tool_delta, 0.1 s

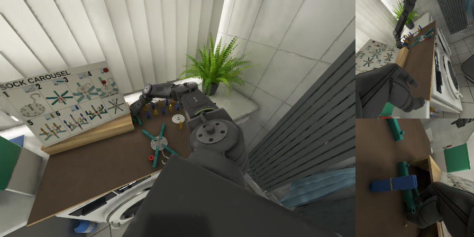R -275 556 568, -40 86 30, -61 0 -80, 4, tips 12 28 104, 13 51 105, 6 37 54, -8 34 48, -18 33 44. L -518 379 -58, 0 100 0, -46 1 -89, 14, tips 12 -21 104, 12 -58 105, 6 -36 62, -8 -34 55, -18 -33 50. Base. Head -63 47. Camera 583, 0 73 69, 100 0 0

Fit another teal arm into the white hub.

R500500500500500500496t501511496i502488496m500501499r500500500l500501499 L500500500500500500499t500500500i500500500m500500500r500500499l500500500 B500500500
